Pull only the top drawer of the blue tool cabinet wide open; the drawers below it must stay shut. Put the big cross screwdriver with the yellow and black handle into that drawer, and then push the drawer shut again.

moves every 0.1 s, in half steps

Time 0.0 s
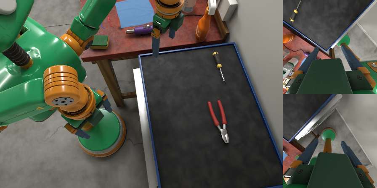C567 R463628281499600501439500421080e415586274 L511627345500600501439500420080e474590372

R496500499 L496500499
R498506501501502498500
R499514502504502493500
R501524504506506486500e477496463
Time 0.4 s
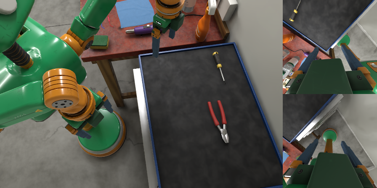C567 R464631282503600503438504422080e414585272 L511627345499600501439500420080e474590372

R504536505511508480496e468500447
R506546507516510475500e465508437
R509550510517512472500e463514436
R511552509516512470500
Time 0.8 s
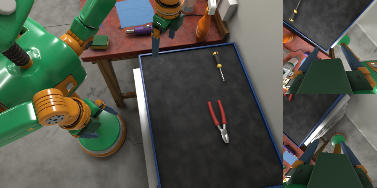C567 R466641284523597512434525429076e405586259 L511627345499600501439500420080e474590372

R509554510516512470496
R509554510517512472500
R509552510519512472500
R511552509518512470500
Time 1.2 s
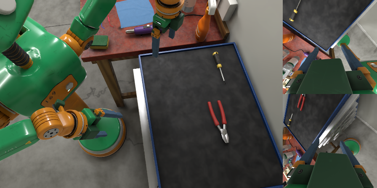C567 R469654286546587521436548440072e398589250 L511627345499600500439500420080e474590372

R510550507516514470496
R509542508514512475500
R500534508510506485500e506480529
R493528506507502490500e510516485
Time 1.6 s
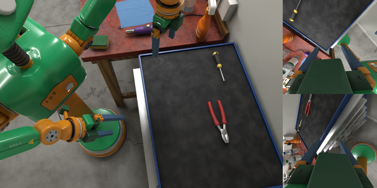C567 R471662288560576525441563450068e397586254 L511627345499600501439500420080e474590372

R499524504507504488500e511552445
R508522500510508485500e514574434
R510532499512510478497e515608427
R513540502515512471500e514646432
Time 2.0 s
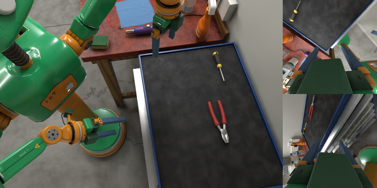C567 R472668289569568527446572457065e400603240 L511627345500600501439500420080e474590372

R514542504518514468500e500662448
R511544503518516470497e484660473 Le501498498
R509546502516516470500e472650496
R509544502516514470500e460634513
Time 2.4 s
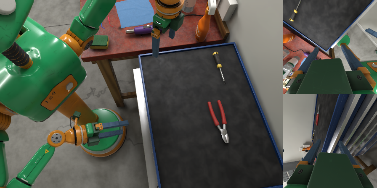C567 R475680290586544525462589475062e397638233 L511627345499600500439500420080e474590372

R507542502516514468500e454620528
R506540500515512471496e451604539
R504536501513510473500e451588547
R506528507512508476500e445586562
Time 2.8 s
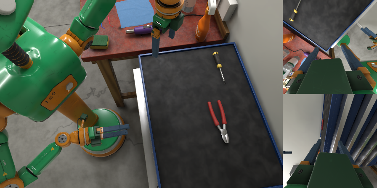C567 R477688291596521521481598489058e387661241 L511627345499600501439500420080e474590372

R507526504511508480497e436586583
R508530500508506485500e442574596
R511528501504506486500e452564616
R518522505504504486500e467560655
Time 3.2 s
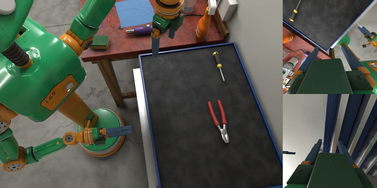C567 R480692292598507517493600496055e375678262 L511627345499600501439500420080e474590372

R512536499504506493500e485540681
R503542495503506497500e507516641
R502526499505506495500
R504508499
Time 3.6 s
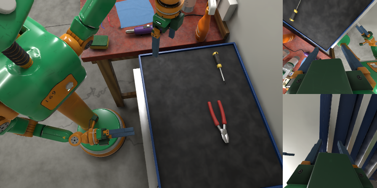C567 R482698292599502513498600499055e375683292 L511627346499600501439500420080e474590372

R499500498502502499500
hold
hold
R498500501
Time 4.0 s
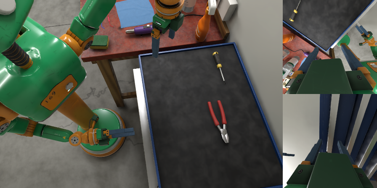C567 R482698292599502513498600500055e375683292 L511627345499600501439500420080e474590372

R500500500
R513502502
R532504503500500500495
R543506504
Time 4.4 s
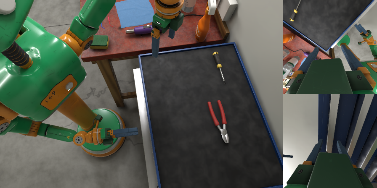C567 R487699292599502513498600500050e379683293 L511627345500600501439500420080e474590372

R545504506500500500496
R540502507
R533502505
R520500503
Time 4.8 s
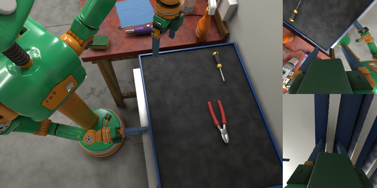C567 R496699294599501513499600500046e388683293 L511627345500600501439500420080e474590372

R504500501
hold
R496500501500500500460
R498500501502500499460
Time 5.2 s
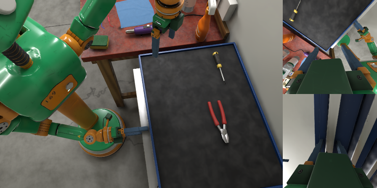C567 R497699294599502513498600500035e389683293 L511627345500600501439500420080e474590372

R498500501502500499460
R498500499500500500475
hold
hold
hold
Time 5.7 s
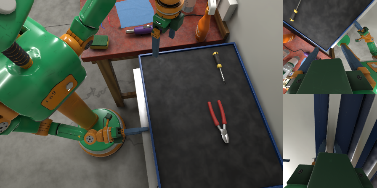C567 R497699294599501513499600501024e390683293 L511627345499600501439500420080e474590372

hold
hold
R485502498 L507508504499498496500
R472500496498500501500 L519520509495498491500
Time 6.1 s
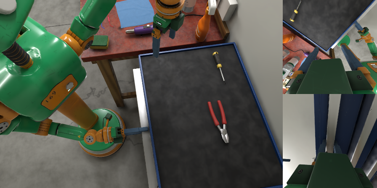C567 R496699294599501513499600501024e389683293 L512628346500600500440500420080e474590373

R452500493 L532532518491496484500
R426500490 L538540523488494479500
R402500486 L541544526487494475500
R396502486e428486510 L548550528487492475500
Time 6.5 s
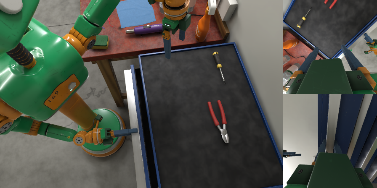C567 R483699292599501513499600501024e375683294 L523637350514599492443501418080e475597384

R403502488498498501500 L559556531487492475500
R407502489 L568560533486492473500
R407504489 L570560534486492473500
R401504489 L566556533486490473500
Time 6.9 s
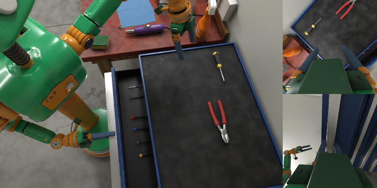C567 R460699289599500512499600501023e358676297 L537650357532593482448501415080e476610394

R397504490 L561554532485490471500
R395506490496498501500 L559552533487490470500
R397506490e460460512 L560552535488490472500
R400506491e467462509 L560554537488490472500
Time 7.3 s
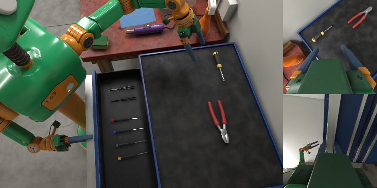C567 R437698285599500512500600501023e346666300 L552663364551582474454501411080e477631398

R406506491496498501500e471466502 L560552535488490474500e495566495
R415506493e477472500 L555546532489492476500
R430506495 L539536528493492481500
R447508496 L525524522496492487500
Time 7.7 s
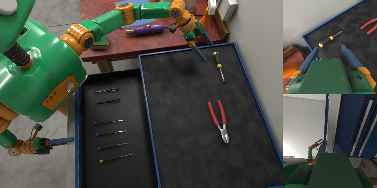C567 R418698283599500513500600501023e340659300 L564673370564570470458499409080e476643396

R465508500 L515514515497496490500
R480508502 L507508509498498494500
R488508503
L497498503
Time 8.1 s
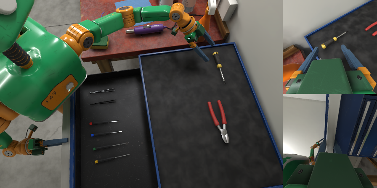C567 R415698282599500513500600501023e339658299 L567676371568567470459500409080e476645395

hold
hold
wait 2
L492496500
L490494501
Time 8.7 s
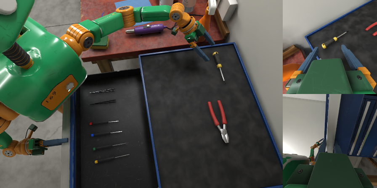C567 R414698282599500513500600501023e339658299 L567676372568567470460500409080e476645396

hold
hold
hold
L507514494500504500500
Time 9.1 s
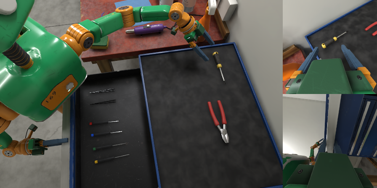C567 R414698282599500513500600501023e339658299 L567676371568567470459500409080e475645396

L521530488500508500500
L529532485499508498500
L527532484499506498500
L523528485
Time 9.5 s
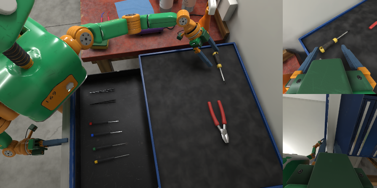C567 R414698282599500513500600501023e339658299 L573684368566567465454499411080e482646388

L520520488
L510510491
hold
hold
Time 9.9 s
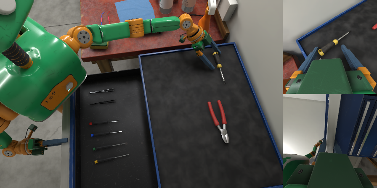C567 R414698282599500513500600501023e339658300 L576686366566567466454500411080e485647382

L496500501500500500460
L496500501500500500460
L495500497500500500460
L495500495500502500460
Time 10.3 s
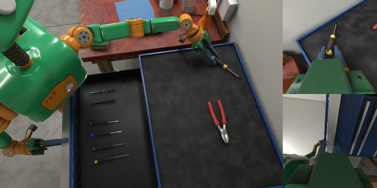C567 R414698282599500513500600501023e339658299 L576686366566567466454500411024e485647382

L496500499500500500490
L498500501500500500490
L498500501500500500490
L498500501500500500490
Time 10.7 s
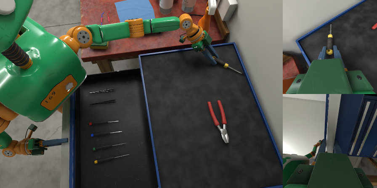C567 R414698282599500513500600501023e339658300 L576686366566567466454500411023e485647382

hold
hold
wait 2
L481496499
L463486494
